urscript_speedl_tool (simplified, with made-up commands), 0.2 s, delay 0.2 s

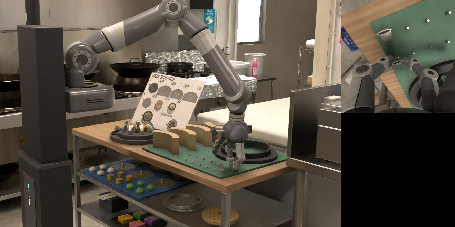R 247 596 1863, -2 100 5, -29 -6 96, 14, tips 0 -20 176, 30 125 157, 0 17 179, -30 122 160. Camera 632, 0 21 98, 100 -1 0

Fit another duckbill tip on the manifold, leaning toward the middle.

speedl(in_tool([0.001, 0.008, -0.080, 0.00, 0.00, 0.00]), a=5)
rq_move(255)
set_thumb([0.000, 0.008, -0.002])
set_index([0.000, -0.024, 0.017])
set_middle([0.000, -0.011, -0.005])
set_ring([0.000, -0.030, 0.024])
